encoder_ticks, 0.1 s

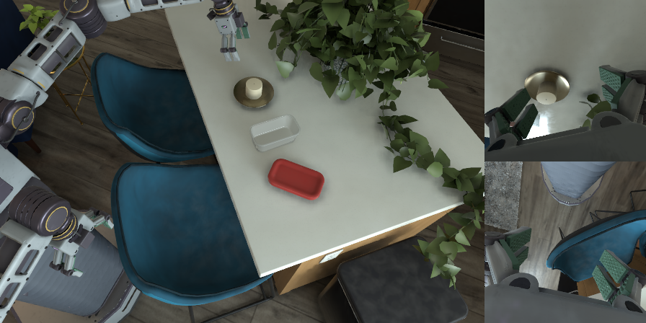R joints 97 18 -77 105 -79 103 -92, 427 53 1068, 0 0 -100, 0 100 0, 112. L joints -2 103 -2 57 113 -78 -27, 469 848 1040, 31 1 -95, -11 99 -3, 112. Torso joints 277. Camera 847 -9 1876, -19 46 -87, 92 40 1
3156,2256,1176,3238,1148,3221,1007,112,2023,3220,2028,2691,3329,1159,1740,112,277

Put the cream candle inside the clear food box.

3156,2255,1176,3238,1148,3221,1007,112,2068,3203,2001,2698,3317,1158,1740,112,277
